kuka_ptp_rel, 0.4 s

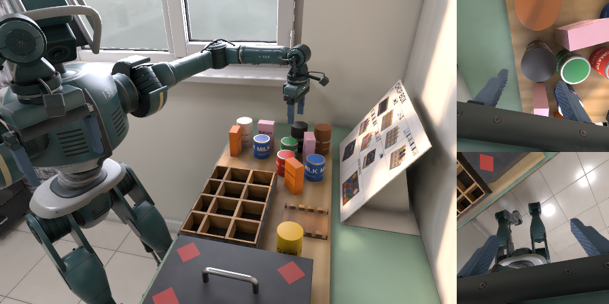R joints 143 44 -102 114 -46 98 -111, 314 -161 342, 0 0 -100, 0 -100 0, 110. L joints 126 84 -122 81 -88 94 0, 394 580 142, 0 1 -100, 7 -100 -1, 73. Torso joints 351. Base. Camera 832 -353 638, -53 66 -53, 80 60 -5

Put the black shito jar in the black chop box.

L: PTP_REL {A1 -3.14, A2 -3.38, A3 1.07, A4 -3.10, A5 2.12, A6 -1.67, A7 -33.81}
